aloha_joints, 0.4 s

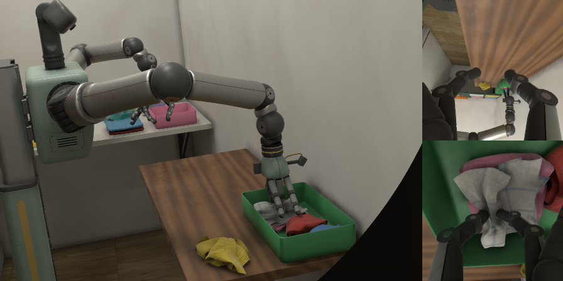R joints 114 49 -133 79 -69 18 -149, 577 -446 47, 0 -2 -100, -5 -100 2, 10, tips 0 -14 145, 23 100 132, 0 13 147, -23 101 131. L joints 121 75 -107 131 -61 32 -22, 403 190 195, 0 -57 -82, 100 -1 0, 34, tips 0 27 145, 23 -102 129, 0 -25 147, -23 -102 129. Torso joints 648. Base. Camera -3 -1859 686, 27 92 -27, 95 -30 -9
[2.118, 1.301, -1.867, 2.285, -1.072, 0.558, -0.386, 0.27, 0.000, 0.027, 0.145, 0.023, -0.102, 0.129, 0.000, -0.025, 0.147, -0.023, -0.102, 0.129, 1.990, 0.857, -2.329, 1.387, -1.199, 0.320, -2.606, 0.08, 0.000, -0.014, 0.145, 0.023, 0.100, 0.132, 0.000, 0.013, 0.147, -0.023, 0.101, 0.131, 0.648, 0.000, 0.000, 0.000]

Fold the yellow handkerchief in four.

[2.118, 1.301, -1.867, 2.285, -1.072, 0.558, -0.386, 0.27, 0.000, 0.026, 0.145, 0.023, -0.103, 0.129, 0.000, -0.025, 0.147, -0.023, -0.102, 0.130, 1.981, 0.879, -2.266, 1.386, -1.238, 0.332, -2.626, 0.11, 0.000, -0.017, 0.145, 0.023, 0.103, 0.130, 0.000, 0.016, 0.147, -0.023, 0.103, 0.129, 0.648, 0.000, 0.000, -0.001]
